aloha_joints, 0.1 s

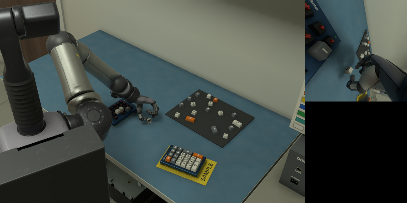R joints 117 -1 -41 112 -23 -22 78, 284 -457 821, -49 -1 -87, 2 -100 0, 12, tips 14 22 90, 15 57 92, 5 37 63, -8 34 56. Torso joints 724. Base. Camera -682 65 1787, 68 -38 -62, -48 -88 1
[2.050, -0.025, -0.721, 1.959, -0.407, -0.384, 1.353, 0.15, 0.014, 0.022, 0.090, 0.015, 0.057, 0.092, 0.005, 0.037, 0.063, -0.008, 0.034, 0.056, 0.724, 0.000, 0.000, 0.000]

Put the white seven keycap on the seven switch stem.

[2.016, -0.007, -0.698, 1.923, -0.416, -0.401, 1.398, 0.15, 0.014, 0.022, 0.090, 0.015, 0.057, 0.092, 0.005, 0.037, 0.062, -0.008, 0.034, 0.056, 0.723, 0.000, 0.000, 0.000]
